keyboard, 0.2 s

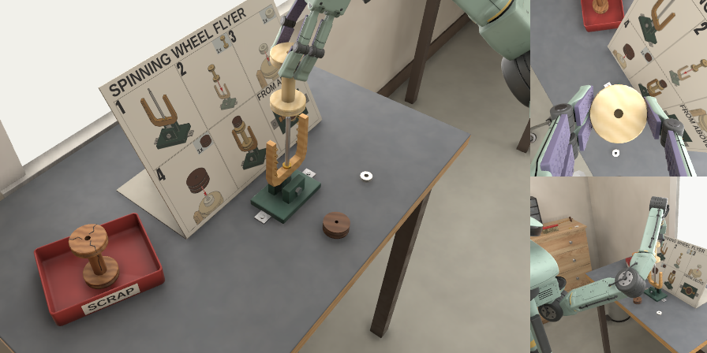R 30 449 689, -40 90 -14, -33 0 95, 56. Base. Camera 763, -1 72 70, 100 1 0

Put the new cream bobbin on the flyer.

> d1 f5 w1 x9
